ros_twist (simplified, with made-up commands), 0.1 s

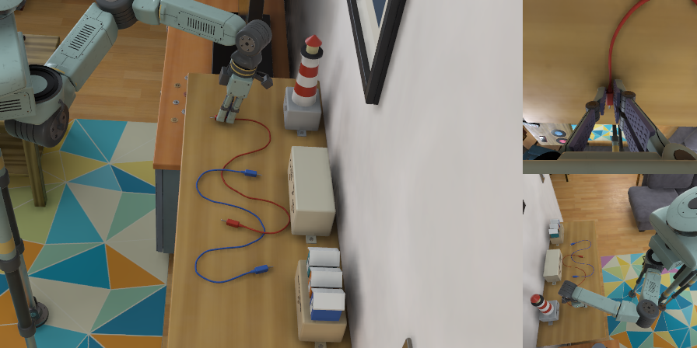R 692 27 22, -20 5 -98, -26 -97 0, 12. Base. Camera 208 -1338 1287, 28 64 -71, 94 -32 9

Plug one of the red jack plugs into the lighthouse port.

twist: {linear: {x: 0.008, y: -0.006, z: 0.040}, angular: {x: -0.01, y: -0.01, z: -0.17}}
gripper: {position: 0.000}
cmd_vel: {linear: {x: 0.000, y: 0.000}, angular: {z: 0.00}}
